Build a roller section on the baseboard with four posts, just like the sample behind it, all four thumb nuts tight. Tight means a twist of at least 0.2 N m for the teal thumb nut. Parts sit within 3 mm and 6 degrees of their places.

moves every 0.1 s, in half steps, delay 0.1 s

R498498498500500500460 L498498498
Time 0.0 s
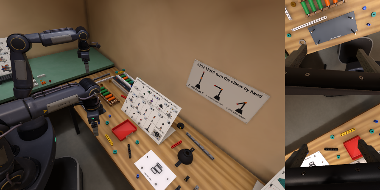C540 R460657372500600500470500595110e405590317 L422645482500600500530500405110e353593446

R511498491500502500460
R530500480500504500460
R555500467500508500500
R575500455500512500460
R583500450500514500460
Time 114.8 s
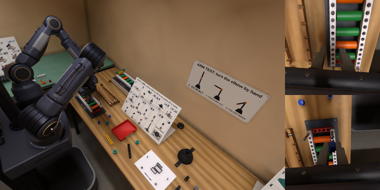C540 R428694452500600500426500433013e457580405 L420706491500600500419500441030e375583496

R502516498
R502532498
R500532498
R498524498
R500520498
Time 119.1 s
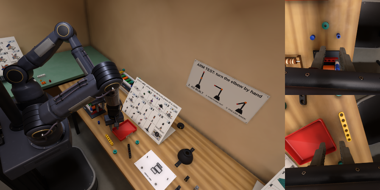C540 R479709403499600500407500464029e479580367 L451696432500600500421500439030e407581465

R572508431500516498500 L547504406e545532440
R571508431500516500500 L548512408e545540438
R565520436500512500500 L542530415500498500500e547550436
R554542445500510498500 L537554423
R533550468500508498500 L528576446
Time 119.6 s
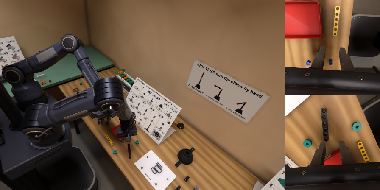C540 R500712384500600500403500477029e484585350 L465700406499600500421499439030e420591447

R514544486 L516588468
R504526496 L506580485
R498510498 L502558496
L498532500
R496498502500500500500 L496512500500500498500
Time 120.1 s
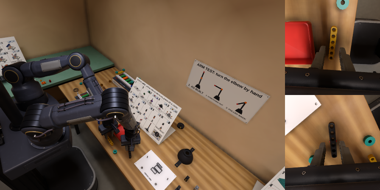C540 R505722380500600500402500480029e488593349 L470720398499600500421499439030e428608437

hold
R498498500
hold
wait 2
R496496502
L498498502
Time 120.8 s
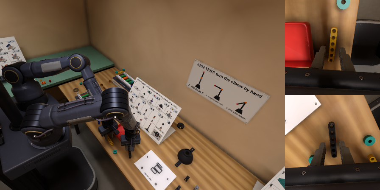C540 R505722380500600500402500480029e488593349 L470722398500600500421500439030e428609436

hold
hold
hold
L496516498
L496534498
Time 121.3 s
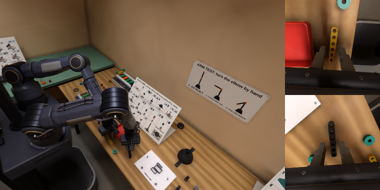C540 R505722380500600500402500480029e488592349 L470722398500600500421500438030e428608437

L496534500500502500500
L498526502
L498514500
hold
hold
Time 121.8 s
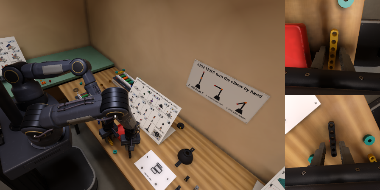C540 R505722380500600500402500480029e488592349 L470729398500600500421500439030e430614435

hold
L498498500500500498470
hold
L496498500500500500500
hold
hold
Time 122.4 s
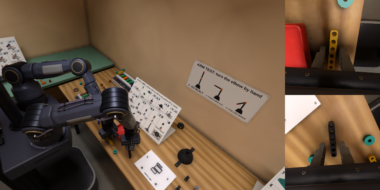C540 R505722380500600500402500480029e488592349 L469729398500600500421500439021e430614435

hold
hold
hold
L498486500
L498464500
L491438505500496500500
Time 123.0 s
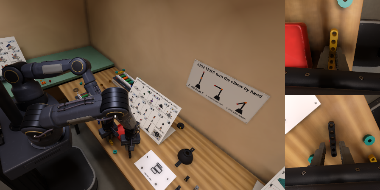C540 R505722380500600500402500480029e488592349 L469727398500600500421500439014e429613435

L476418517500490500500e479432529
L457420531500482500500
L439436547500472500500
L426456559500466502500
L419470562500464502500
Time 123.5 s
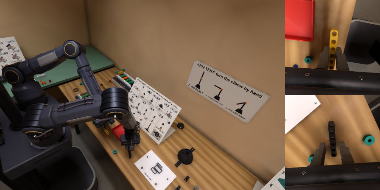C540 R505722380500600500402500480029e488593349 L459708406501600500432501426014e422594442

L419480562500464502500
L419482564500464500500
L419482564500462500500
L421482564500462502500
L423482567500464502500
